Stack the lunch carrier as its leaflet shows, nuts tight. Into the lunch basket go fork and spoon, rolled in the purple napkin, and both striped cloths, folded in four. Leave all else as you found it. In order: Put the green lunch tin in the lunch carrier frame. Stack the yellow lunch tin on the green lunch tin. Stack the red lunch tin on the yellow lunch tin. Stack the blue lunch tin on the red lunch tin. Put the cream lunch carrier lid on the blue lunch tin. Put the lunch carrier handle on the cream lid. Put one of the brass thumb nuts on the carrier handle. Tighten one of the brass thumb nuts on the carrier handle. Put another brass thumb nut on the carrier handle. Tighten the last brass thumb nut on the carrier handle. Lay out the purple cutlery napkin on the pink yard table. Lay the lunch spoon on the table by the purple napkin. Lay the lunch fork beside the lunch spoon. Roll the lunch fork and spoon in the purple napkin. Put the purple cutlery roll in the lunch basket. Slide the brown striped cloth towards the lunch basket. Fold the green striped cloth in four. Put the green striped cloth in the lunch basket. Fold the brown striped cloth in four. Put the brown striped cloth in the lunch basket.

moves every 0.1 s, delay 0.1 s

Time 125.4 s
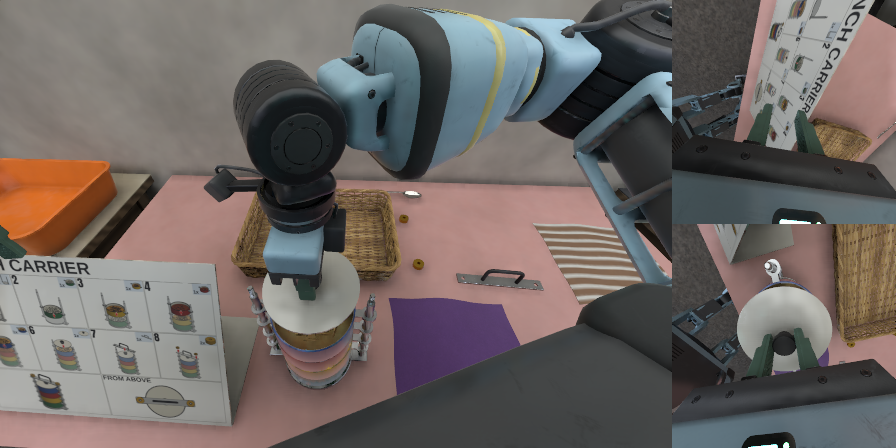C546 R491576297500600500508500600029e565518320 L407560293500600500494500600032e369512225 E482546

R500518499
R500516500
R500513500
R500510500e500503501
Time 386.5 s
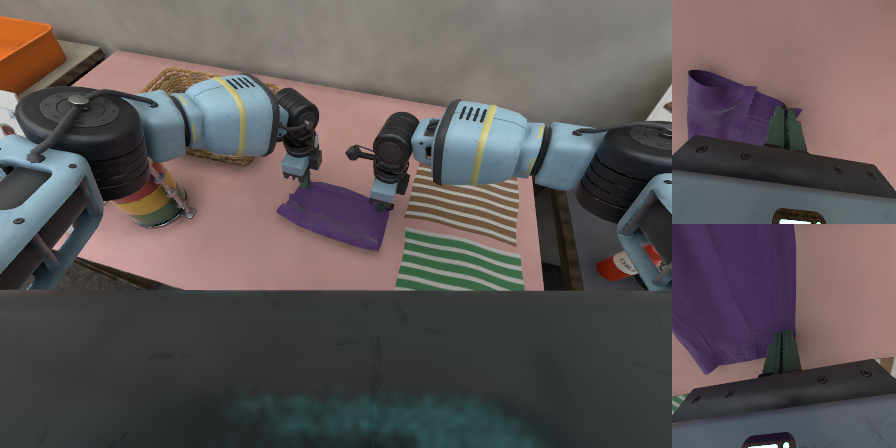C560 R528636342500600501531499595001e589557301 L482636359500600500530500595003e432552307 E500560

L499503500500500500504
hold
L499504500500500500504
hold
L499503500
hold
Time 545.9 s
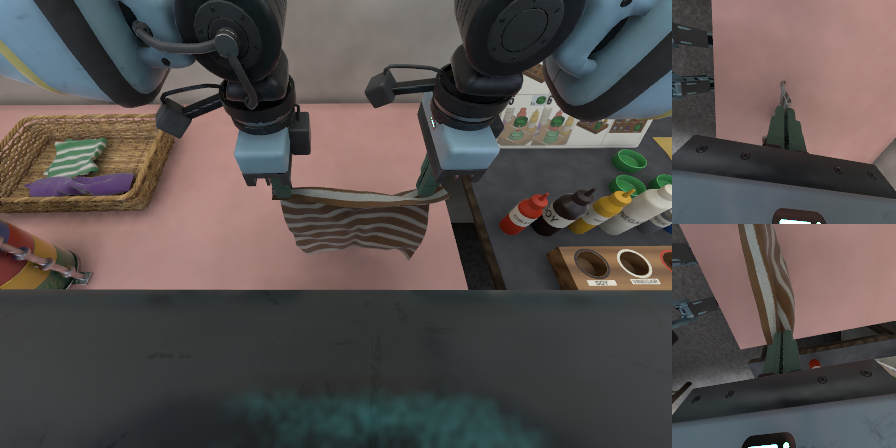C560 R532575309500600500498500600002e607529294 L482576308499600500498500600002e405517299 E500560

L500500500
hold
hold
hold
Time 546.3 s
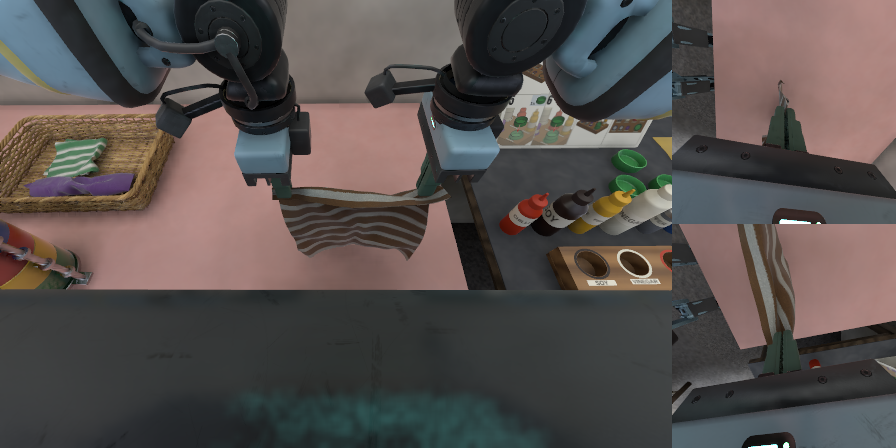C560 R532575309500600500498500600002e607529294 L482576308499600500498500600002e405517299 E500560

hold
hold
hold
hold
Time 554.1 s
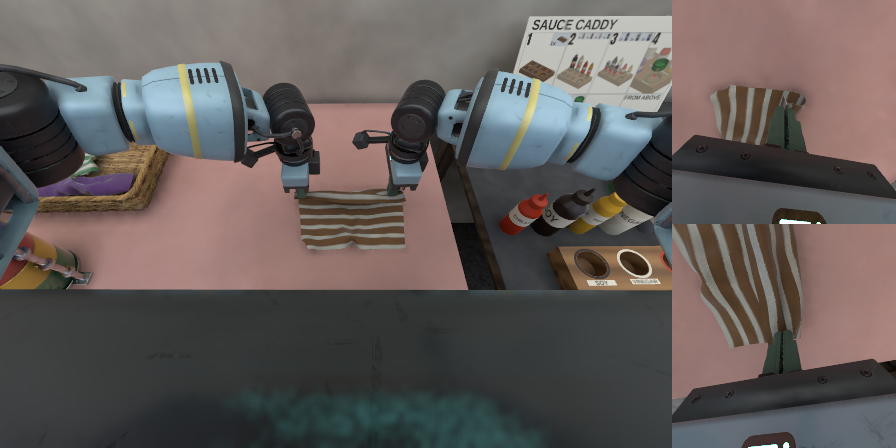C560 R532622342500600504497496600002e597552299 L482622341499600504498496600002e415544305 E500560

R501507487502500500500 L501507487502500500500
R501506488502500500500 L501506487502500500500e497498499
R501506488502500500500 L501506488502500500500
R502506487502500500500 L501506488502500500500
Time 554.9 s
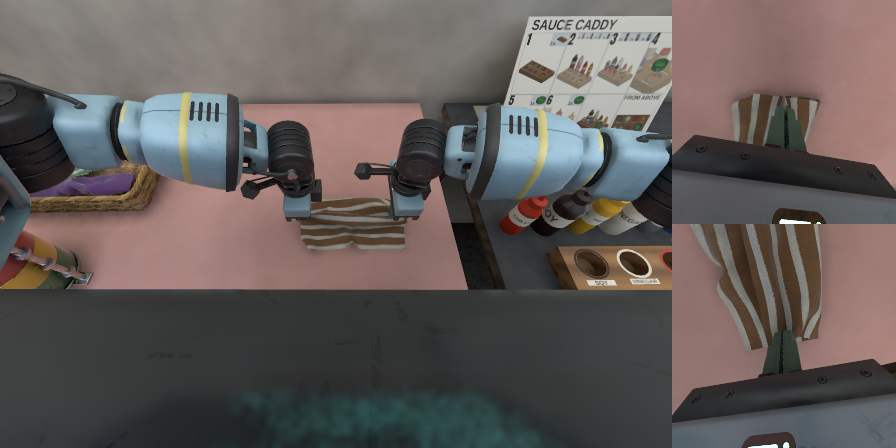C560 R533628330500599510497490599002e603555296 L483628330499600510498490600002e413546304 E500560

R501505492 L501505491
R500504493 L500504493
R500503495 L500503496
hold
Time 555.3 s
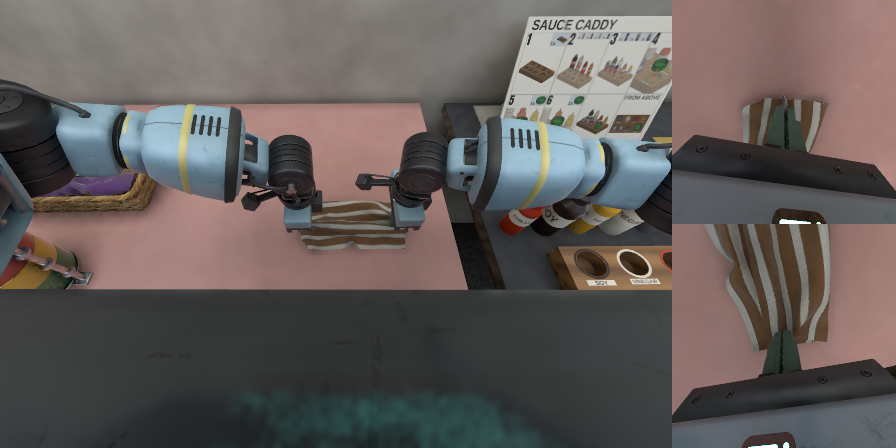C560 R533630327500599511497489599002e604556295 L483630326499600510498490600002e412547304 E500560

hold
hold
hold
R500500500500500500512 L500500500500500500511
hold
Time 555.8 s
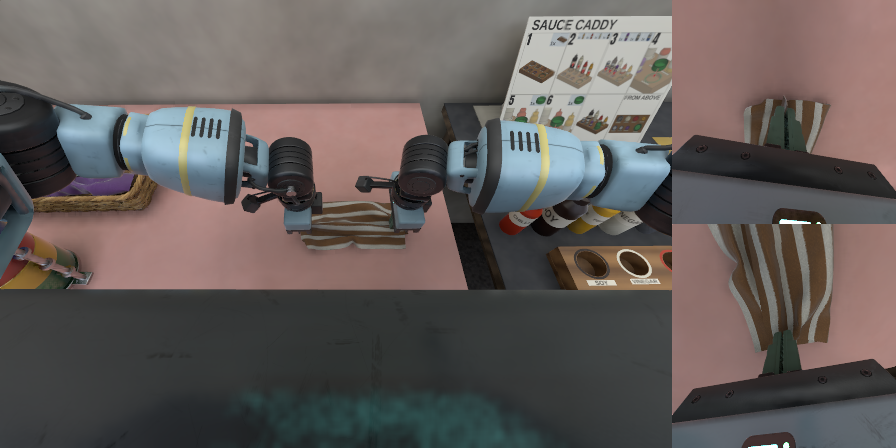C560 R533630326500599510497490599002e604556294 L483631325499600510498490600002e413547304 E500560

hold
hold
R500500500500500500515 L500500500500500500515
hold
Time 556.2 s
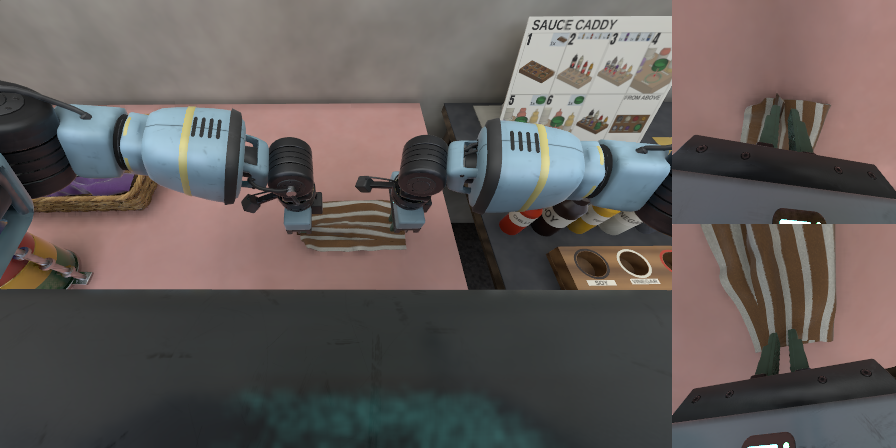C560 R533630326500599510497490599021e604556294 L483631325499600510498490600020e413547304 E500560

hold
hold
R500500500500500500515 L500500500500500500516
hold
hold
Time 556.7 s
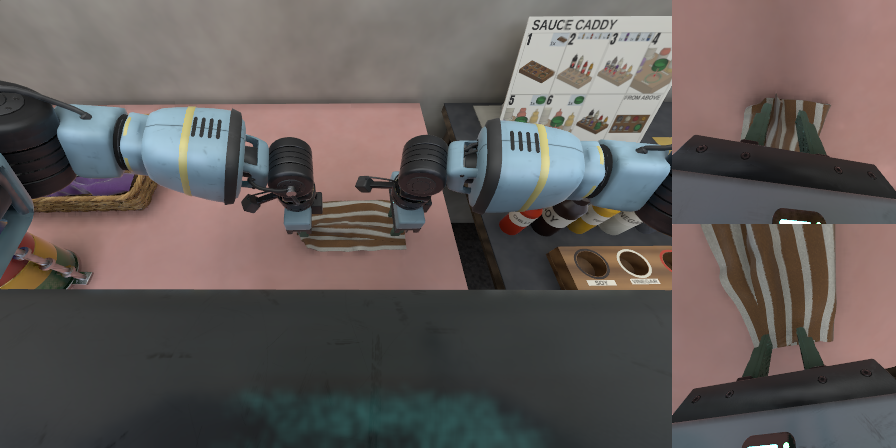C560 R533630326500599510497490599043e604556294 L483631325499600510498490600043e413547304 E500560

hold
R500500500500500500511 L500500500500500500511
hold
hold
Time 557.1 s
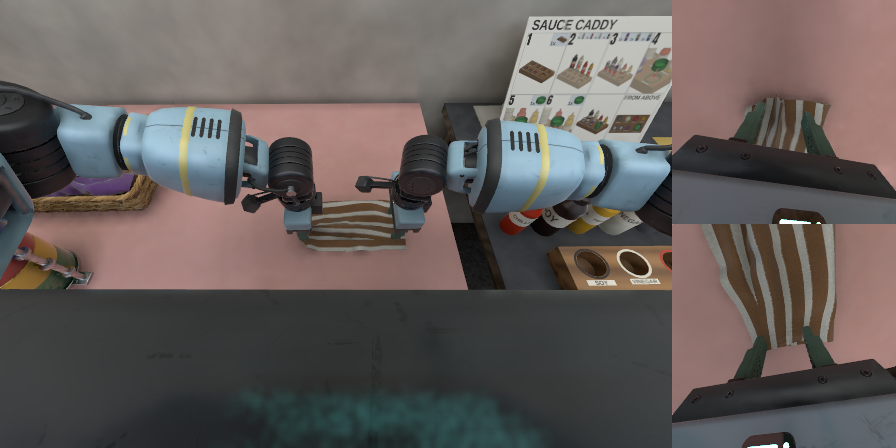C560 R533630326500599510497490599055e604556294 L483631325499600510498490600055e413547304 E500560

hold
R500499500 L500499500
R500498500 L500498500
R500496500 L500495500
R500492500 L500492500
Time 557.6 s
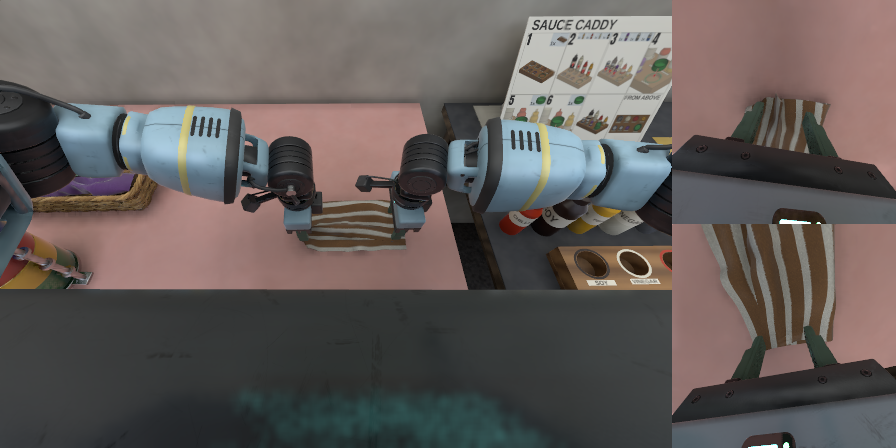C560 R533630326500599510497490599055e604556294 L483630325499600510498490600055e412547304 E500560

R500486500 L500486500
R500479500 L500480500
R500474500 L500475500
R501473500e503484501 L500472500
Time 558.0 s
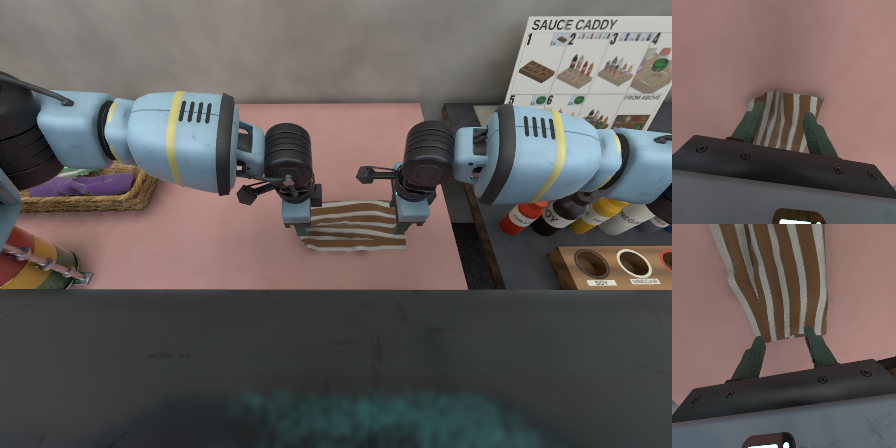C560 R533622326500599510497490599055e605553295 L483623325499600510498490600055e411544304 E500560

R501476500e502485501 L500475499
R500481500e501489501 L500482500
R500489500 L500489500
R500496500
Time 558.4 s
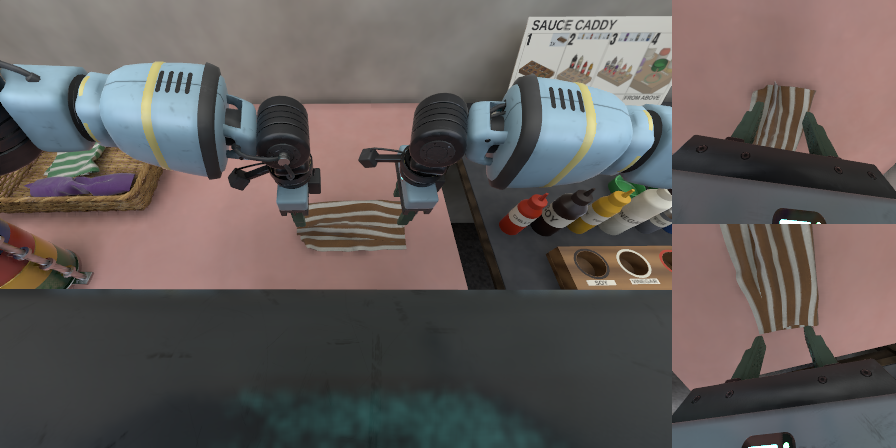C560 R534613326500599510497490599055e606547295 L483613325499600510498490600055e410538304 E500560

R500499500
hold
hold
R498500500500503500500 L498496500
R497500500499506500500 L495490499499501500497
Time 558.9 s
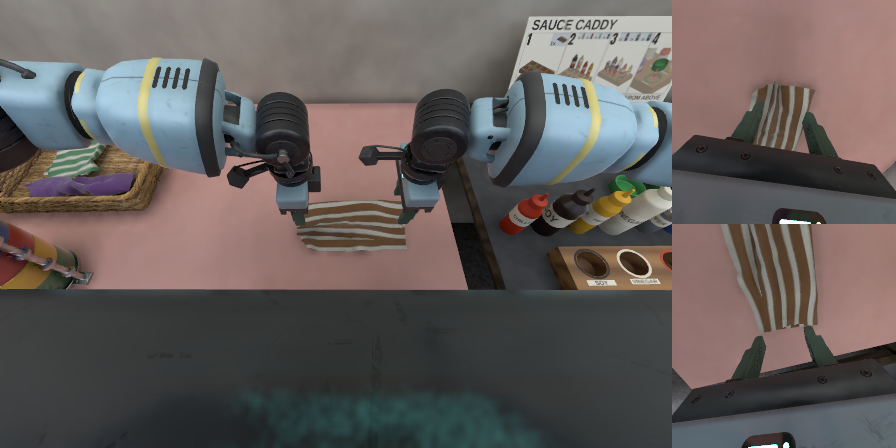C560 R534612326500599510498490599055e606547295 L483613325499600509498490600055e410538304 E500560

R496501500498510501500 L492485498
R496501501498512501497 L489481498498501500497
R495500501498514500500 L488479498497502500500e489485495
R495500500498515500500 L488477498497502500500
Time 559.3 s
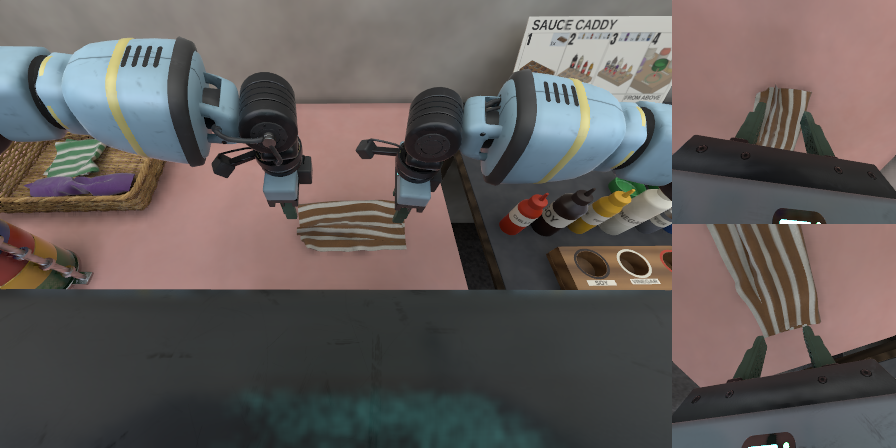C560 R532612326500600508514492599052e604548296 L479605324500600507500493600050e406534302 E500560

R494500500498515501500 L488477497498502500500
R494500501498515501497 L487476497498502500496
R495501500498515501500 L487477497497502500500
R494501500498515501500 L486478498497501500500
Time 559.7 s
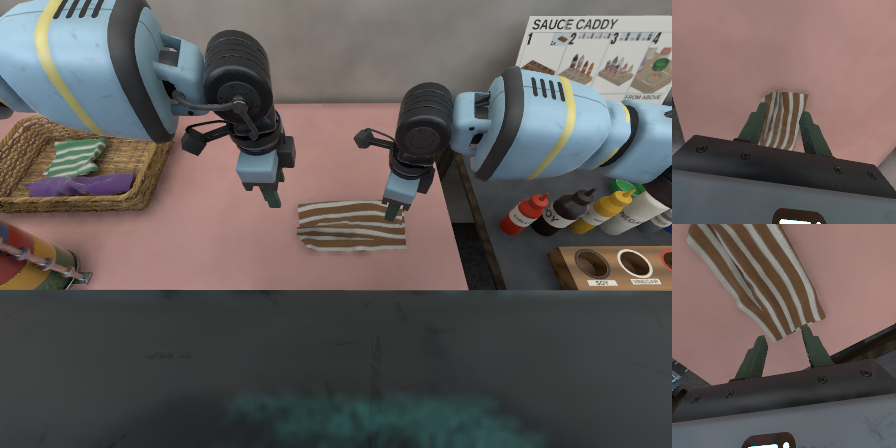C560 R529612326501600505536495593049e601549297 L473595323500600504503496600046e400528299 E500560

R494500500497515501500 L486478498498501500500
R494500501497515500497e493499503 L485479497498502500497
R493502501498515500500e493499503 L483480497
R491502501499515500500 L482481497499502500500
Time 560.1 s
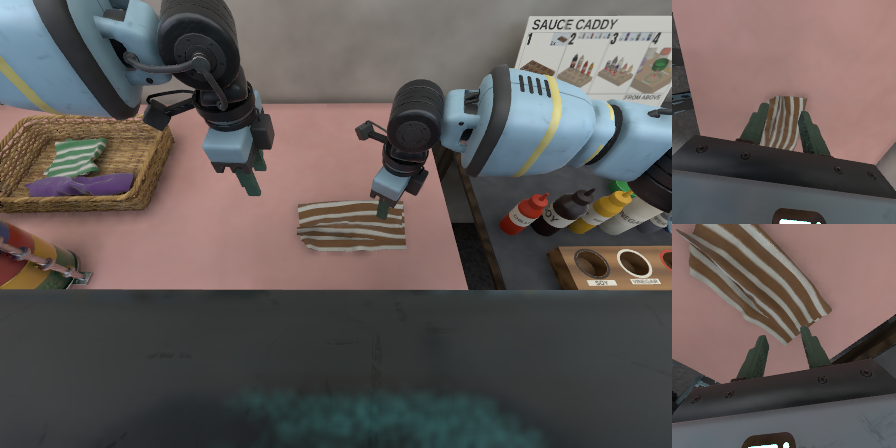C560 R527613327501600501557499582046e599550299 L467585322500600501505499600043e395525296 E500560

R490504500499515500500 L481482497
R490504501500516500497 L480482498500502500497
R490504501500516500500 L480483497500502500500
R489504501500515500500 L480483497500502501500
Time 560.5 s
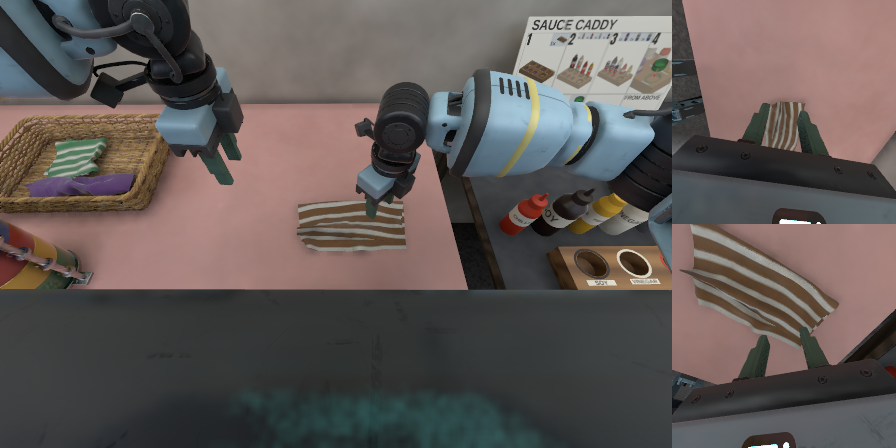C560 R522614327501600500575500566043e595551300 L458577321501600500508500600040e388522290 E500560

R488505501500515500500 L480482497500502501500
R489505501500515500497 L480482497500502500500
R489504501500515500500 L480482497500502500500
R489504501500515500500 L480483497500502500496
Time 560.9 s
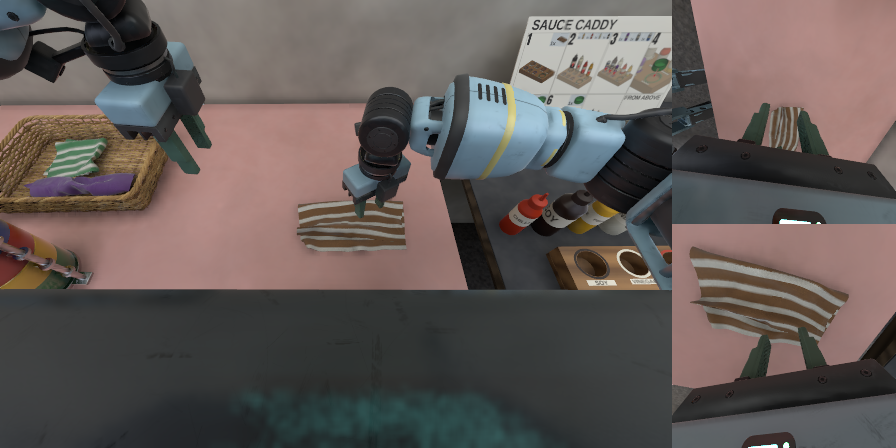C560 R517616327501600500588500547040e590554301 L449569320500600501511499599040e381520284 E500560

R489505501500515501500 L480483497500502500500e489493486
R489505502501516500497 L480483497500502500495
R489507501500516500500e490503503 L481482497
R490510500500515500500 L480483498499501500500
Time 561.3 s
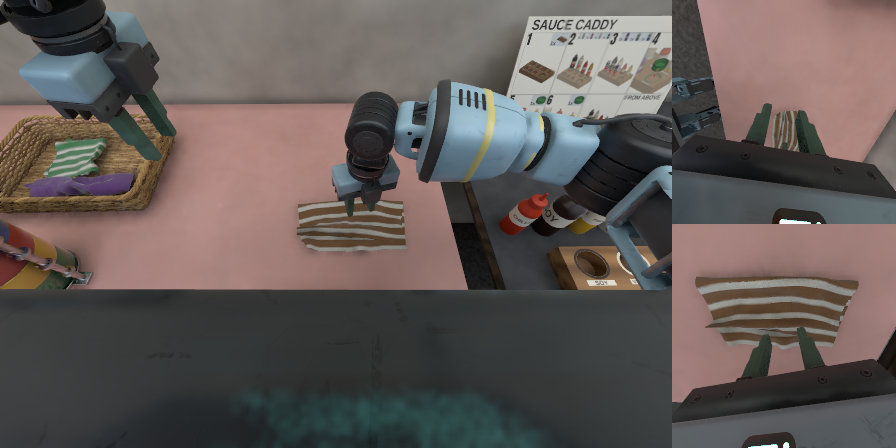C560 R512618328500600500597500525037e586556302 L441561319500600501515499599035e376517278 E500560

R493512501500513500500 L482485498499502501500
R494512500500511500500 L486487498500502501500
R496511500500508500500 L489490499
R497508500500506500500 L492493499
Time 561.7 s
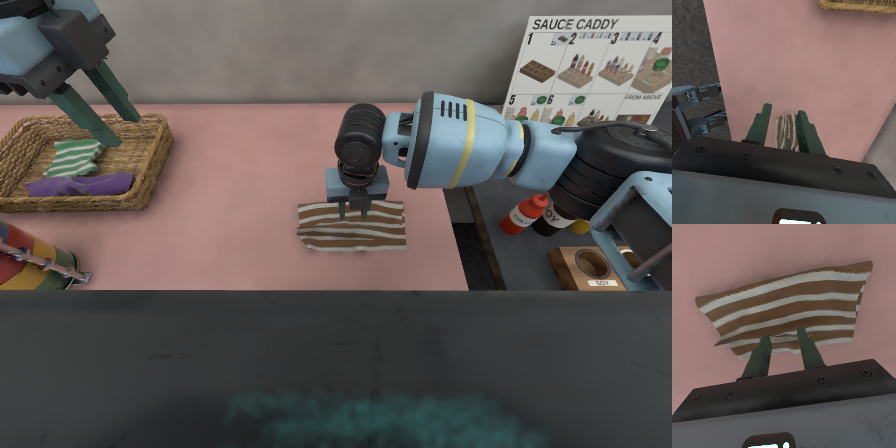C560 R509623328501600500600499506037e582559303 L433555318500600501517500599035e372517273 E500560

hold
hold
hold
R500502501
R500505502
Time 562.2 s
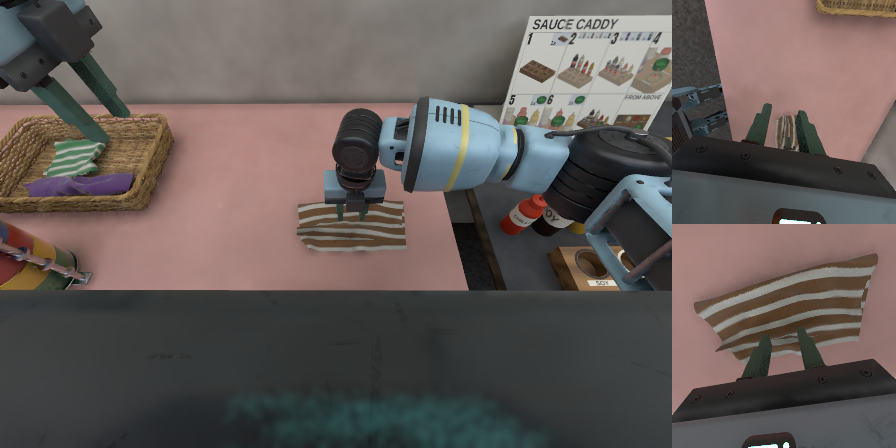C560 R509625328500600500600500502037e581560302 L432553317500600500517500599035e371517272 E500560

R501508503
R501509503
R501510503
R501511504
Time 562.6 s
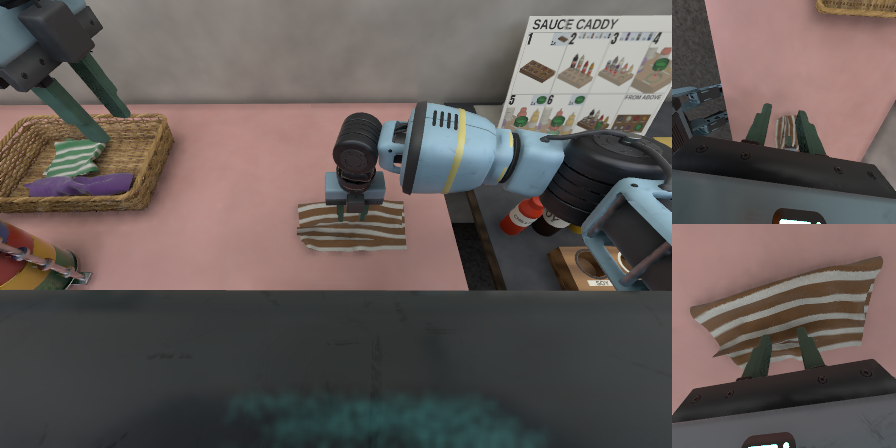C560 R509628329500600500600500502037e580561302 L432554317500600500517500599035e371517272 E500560

R501511503
R501511500
R501510499
R501508499
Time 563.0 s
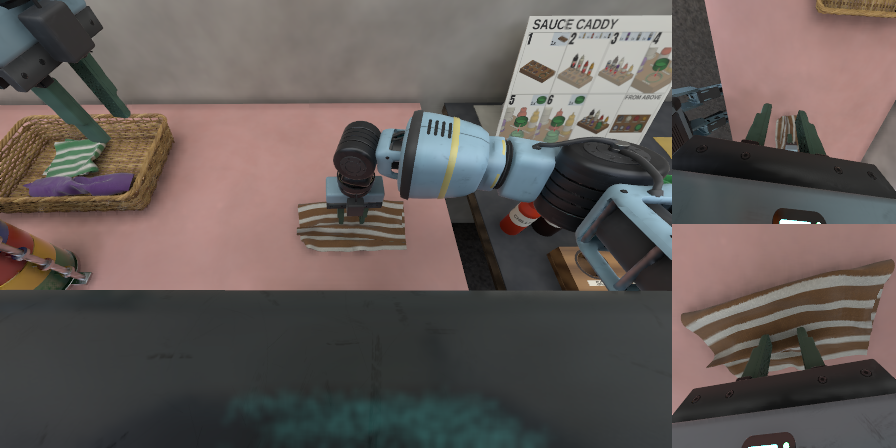C560 R509633330501600500600499502037e580564302 L432554317500600500517500599035e371517272 E500560

R500506499
R500505498
hold
hold
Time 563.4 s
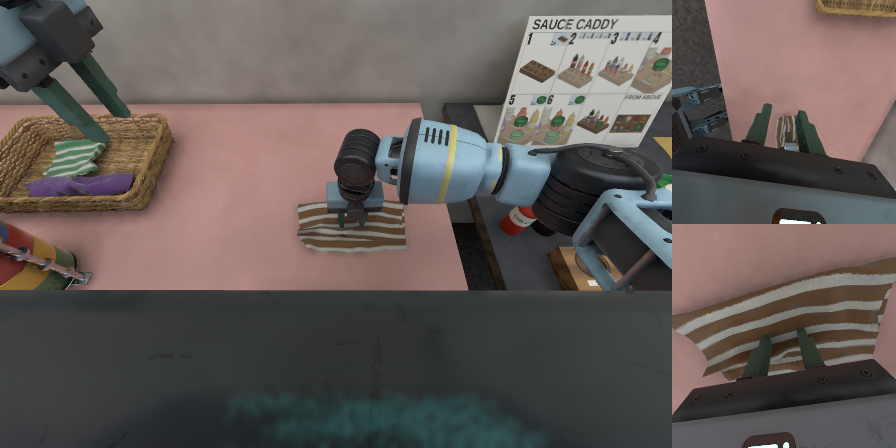C560 R510636329501600500600499502037e580566301 L432554317500600500517500599035e371517272 E500560

hold
R500501501
R500502501
R500504500
R500504499
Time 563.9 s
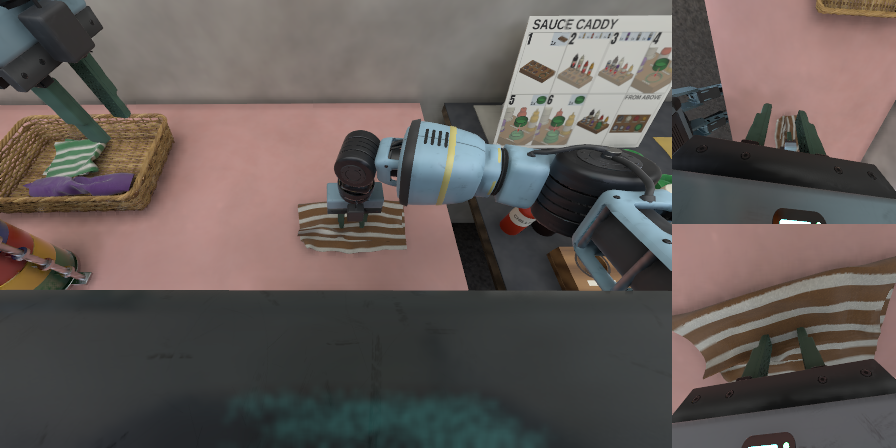C560 R510636329500600500600500502037e580566301 L432554317500600500517500599035e371517272 E500560

R500505500
hold
R500504499
hold
hold
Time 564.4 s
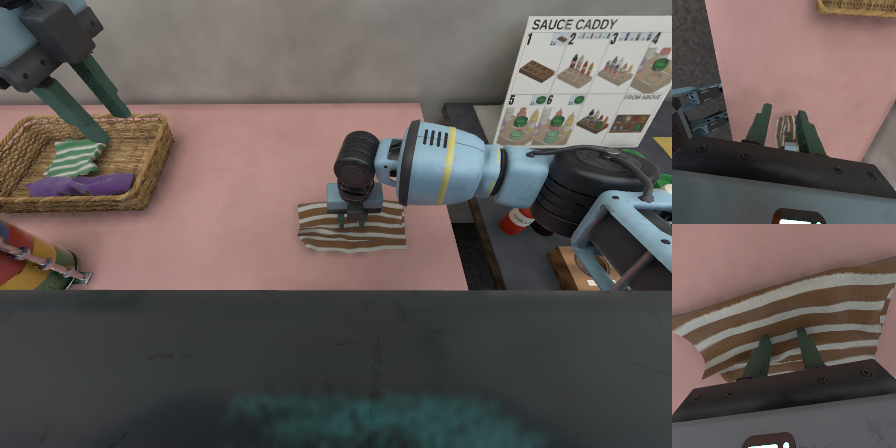C560 R510636330501600500600499502037e580566301 L432554317500600500517500599035e371517272 E500560

R500503500
R500503500500500501495
hold
R501504499500500500500
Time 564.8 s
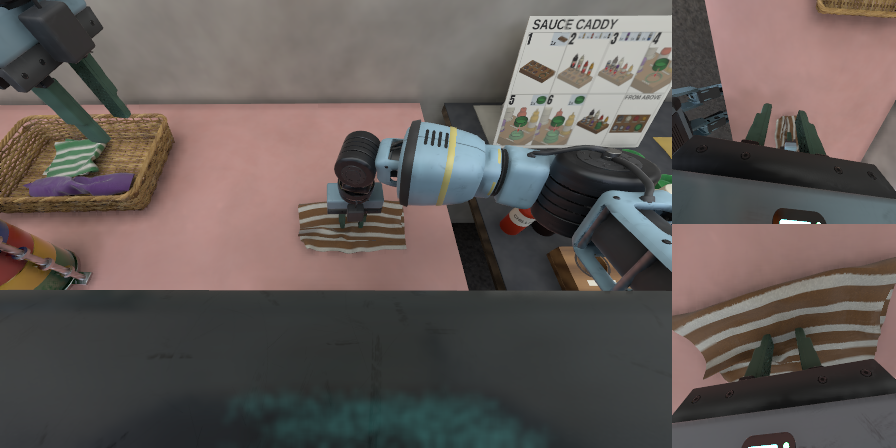C560 R510636329500600500600500502032e580566301 L432554317500600500517500599035e371517272 E500560

hold
R500503499500500500496
hold
R500504500
hold
R500504500499500500496
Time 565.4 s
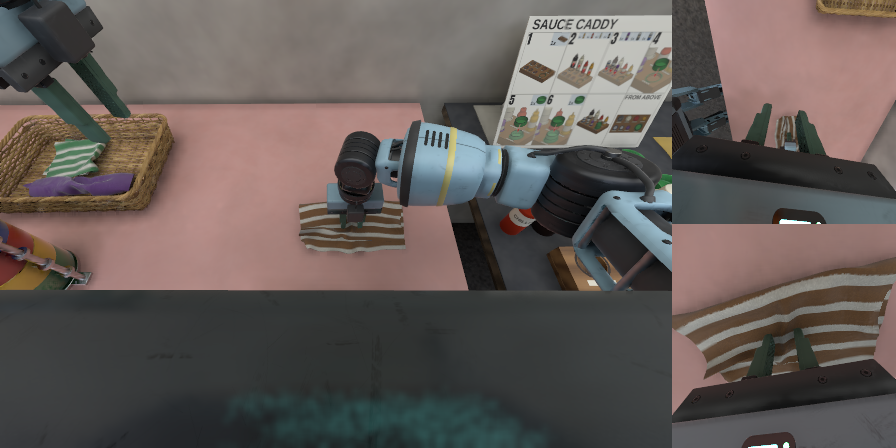C560 R510636329500600501600500502028e580566301 L432554317500600500517500599035e371517272 E500560

hold
hold
R500503499
R500503499500500500496
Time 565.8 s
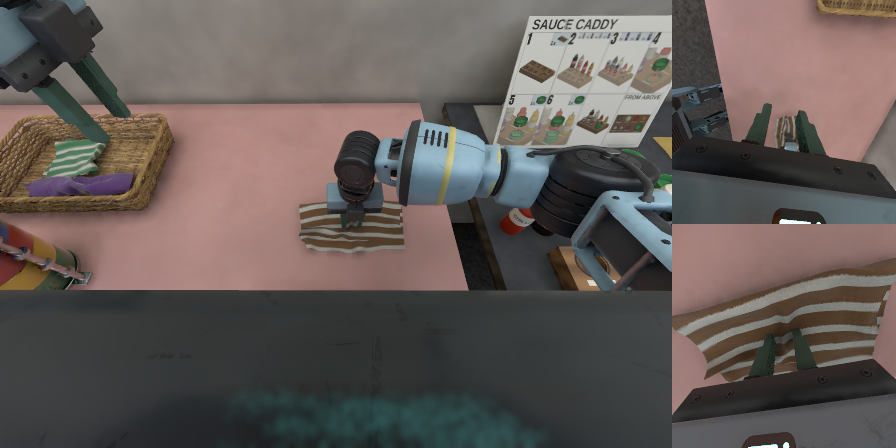C560 R510636330500600500600500502025e580566301 L432554317500600500517500599035e371517272 E500560

hold
R500504500
hold
R501504500500500500496
hold
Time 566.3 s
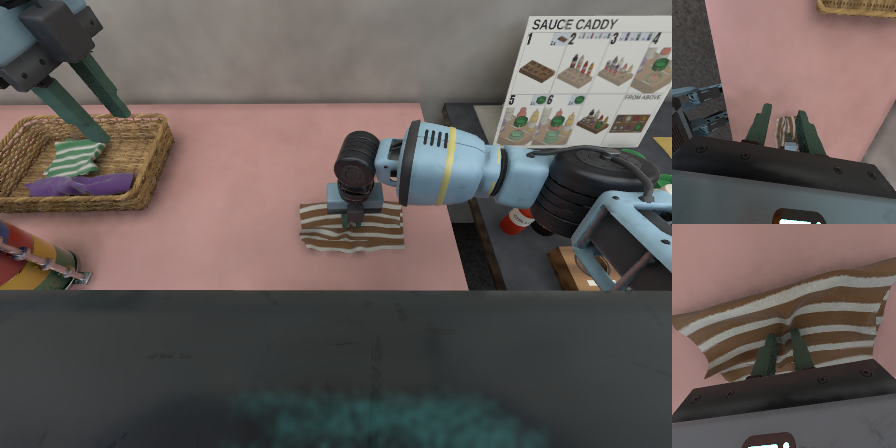C560 R510636330500600500600500502018e580566301 L432554317500600500517500599035e371517272 E500560

hold
hold
R500503500500500500496
hold
R500504499
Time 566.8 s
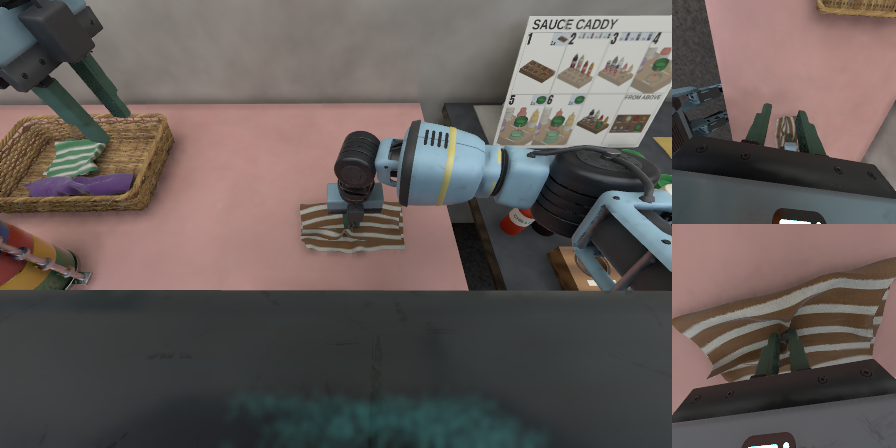C560 R510636329500600500600500502014e580566301 L432554317500600500517500599035e371517272 E500560

hold
R500504500500500500496
hold
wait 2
R500503499499500500497
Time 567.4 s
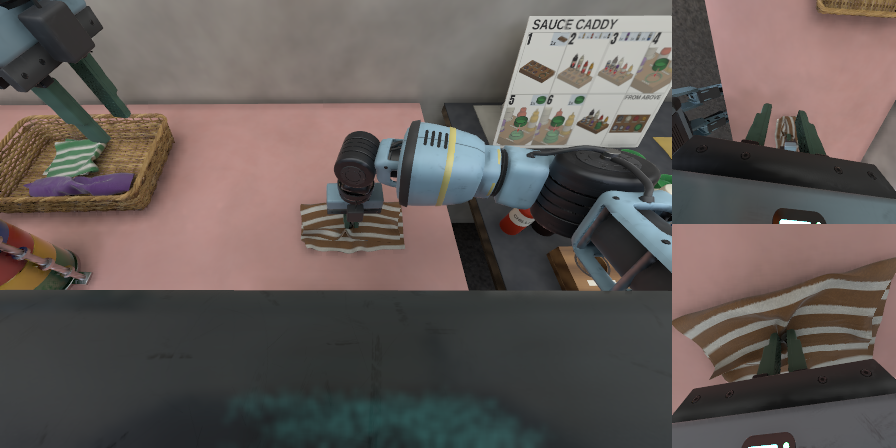C560 R510636330500600500600500502010e580566301 L432554317500600500517500599035e371517272 E500560

hold
R501504500500500500503
hold
R501504499500500500497
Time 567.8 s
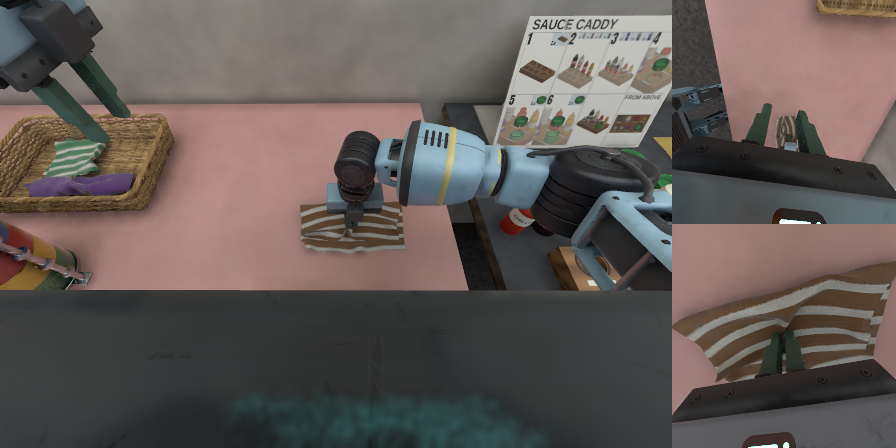C560 R510636329500600500600500502007e580566301 L432554317500600500517500599035e371517272 E500560

hold
R501504500
R501504500500500500504
R501504500500500500497
